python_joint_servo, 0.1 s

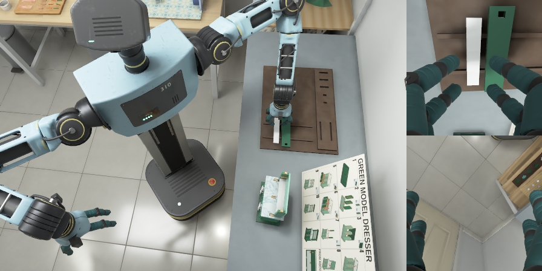R joints 45 102 -26 131 -70 99 125, 315 -355 438, 0 0 -100, 0 100 0, 112, tips 19 -66 131, 19 66 131, -19 66 131, -19 -66 131. L joints 18 99 -74 121 55 -39 -88, 244 433 107, 5 5 -100, 65 76 7, 30, tips 19 23 131, 19 -23 131, -19 -23 131, -19 23 131. Torso joints 863. Base. Camera 605 -94 1261, -38 17 -91, 55 83 -7
right.servo_j([0.794, 1.789, -0.459, 2.291, -1.222, 1.724, 2.188])
right.gripper.move(0.112)
right.move_thumb(0.019, -0.066, 0.131)
right.move_index(0.019, 0.066, 0.131)
right.move_middle(-0.019, 0.066, 0.131)
right.move_ring(-0.019, -0.066, 0.131)
left.servo_j([0.309, 1.733, -1.283, 2.119, 0.968, -0.679, -1.539])
left.gripper.move(0.030)
left.move_thumb(0.019, 0.023, 0.131)
left.move_index(0.019, -0.023, 0.131)
left.move_middle(-0.019, -0.023, 0.131)
left.move_ring(-0.019, 0.023, 0.131)
torso.move(0.863)
base.move(0.000, 0.000, 0.000)

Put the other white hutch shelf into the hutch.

right.servo_j([0.794, 1.790, -0.460, 2.291, -1.223, 1.723, 2.187])
left.servo_j([0.266, 1.672, -1.302, 1.966, 1.122, -0.593, -1.724])
left.gripper.move(0.029)
left.move_index(0.019, -0.022, 0.131)
